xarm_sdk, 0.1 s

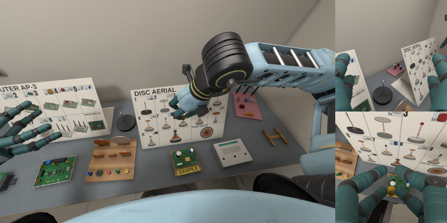R 349 -92 1129, 26 18 -95, 20 -97 -13, 10, tips 19 -13 131, 19 13 131, -19 14 131, -19 -13 131. L 340 302 1181, 71 -70 -7, -70 -71 7, 112, tips 19 66 131, 19 -66 131, -19 -66 131, -19 66 131. Base. Camera 124 -10 1456, 57 -8 -81, -14 -99 0
right.set_servo_cartesian([348.7, -91.6, 1129.3, -172.3, -16.6, 9.1])
right.set_gripper_position(74)
right.move_thumb(18.5, -12.9, 131.1)
right.move_index(18.6, 12.9, 131.2)
right.move_middle(-18.6, 13.5, 131.1)
right.move_ring(-18.6, -13.3, 131.4)
left.set_servo_cartesian([339.7, 301.6, 1180.6, 137.0, -84.3, -1.6])
left.set_gripper_position(850)
left.move_thumb(18.6, 66.1, 131.0)
left.move_index(18.6, -66.1, 131.0)
left.move_middle(-18.6, -66.1, 131.0)
left.move_ring(-18.6, 66.1, 131.0)
base.move(0.0, 0.0, 0.0)

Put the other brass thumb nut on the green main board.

right.set_servo_cartesian([321.8, -4.7, 1115.9, -170.3, -17.2, 13.8])
right.set_gripper_position(77)
right.move_thumb(18.5, -13.0, 131.3)
right.move_index(18.6, 13.2, 131.3)
right.move_middle(-18.6, 7.5, 129.1)
right.move_ring(-18.6, -7.4, 128.7)
left.set_servo_cartesian([339.3, 302.2, 1180.6, 136.8, -84.3, -1.5])
